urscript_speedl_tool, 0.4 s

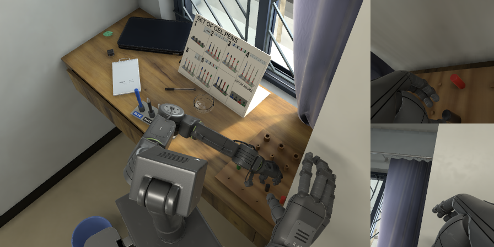R 126 525 248, 10 42 90, 58 -76 29, 81, tips 13 -10 103, 18 89 104, 3 90 105, -11 90 102, -24 88 86. L 211 1209 565, 0 100 0, -100 0 -1, 26, tips 12 -20 105, 20 -59 106, 5 -59 105, -8 -34 55, -18 -33 50. Base. Camera 2165, -7 82 57, 100 8 0

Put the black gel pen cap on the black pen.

speedl(in_tool([0.000, 0.000, 0.000, 0.00, 0.00, 0.00]), a=5) # right
rq_move(0) # right
set_thumb([0.000, 0.000, 0.000]) # right
set_index([0.000, 0.000, 0.000]) # right
set_middle([0.000, 0.000, 0.000]) # right
set_ring([0.000, 0.000, 0.000]) # right
set_little([0.000, 0.000, 0.000]) # right
speedl(in_tool([0.003, 0.002, 0.026, 0.00, 0.00, 0.00]), a=5) # left
rq_move(171) # left
set_thumb([0.000, 0.000, 0.000]) # left
set_index([0.000, 0.000, 0.000]) # left
set_middle([0.000, 0.000, 0.000]) # left
set_ring([0.000, 0.000, 0.000]) # left
set_little([0.000, 0.000, 0.000]) # left
set_base([0.000, 0.000, 0.000])
